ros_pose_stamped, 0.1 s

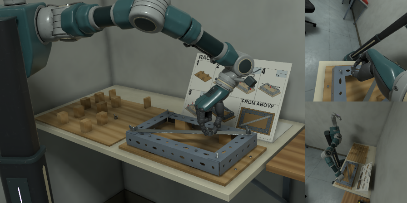R -49 -619 140, 0 1 -100, -44 90 1, 5, tips 15 32 124, 16 60 125, 7 44 65, -10 42 57, -21 42 52. Base. Camera -1122 -646 633, 92 17 -34, 15 -99 -7
pose: {position: {x: -0.0491, y: -0.6192, z: 0.1396}, orientation: {x: -0.225, y: 0.974, z: 0.006, w: 0.000}}
gripper: {position: 0.0049}
thumb: {thumb_x: 0.0151, thumb_y: 0.0321, thumb_z: 0.1239}
index: {index_x: 0.0157, index_y: 0.0599, index_z: 0.1251}
middle: {middle_x: 0.0068, middle_y: 0.0442, middle_z: 0.0648}
ring: {ring_x: -0.0102, ring_y: 0.0422, ring_z: 0.0573}
little: {little_x: -0.0214, little_y: 0.0416, little_z: 0.0521}
base: {forward: 0.0000, left: 0.0000, turn_left: 0.000}

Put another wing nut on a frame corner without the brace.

pose: {position: {x: -0.0678, y: -0.6378, z: 0.1188}, orientation: {x: -0.239, y: 0.971, z: 0.003, w: -0.004}}
gripper: {position: 0.0000}
thumb: {thumb_x: 0.0171, thumb_y: 0.0391, thumb_z: 0.1221}
index: {index_x: 0.0166, index_y: 0.0535, index_z: 0.1232}
middle: {middle_x: 0.0066, middle_y: 0.0441, middle_z: 0.0655}
ring: {ring_x: -0.0105, ring_y: 0.0425, ring_z: 0.0569}
little: {little_x: -0.0209, little_y: 0.0409, little_z: 0.0526}
